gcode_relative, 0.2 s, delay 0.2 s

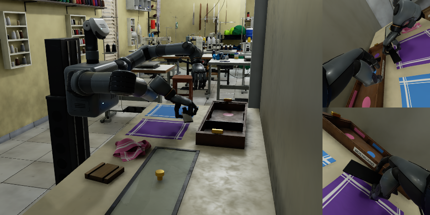R 523 49 54, 15 9 -98, 98 14 16, 23, tips 18 19 108, 26 73 109, 6 45 65, -13 42 58. L 536 248 172, 4 -20 -98, -40 89 -20, 22, tips 17 -28 124, 25 -66 125, 6 -66 125, -14 -66 121. Base. Camera 792 -1398 501, -26 93 -26, 96 27 -1

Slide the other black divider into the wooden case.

T1 G91 G1 X-0.1 Y-0.5 Z3.0 A0.9 B-1.4 C1.0 S7.6
T2 G91 G1 X-1.2 Y-4.7 Z-0.1 A-1.3 B-0.4 C-1.7 S21.6
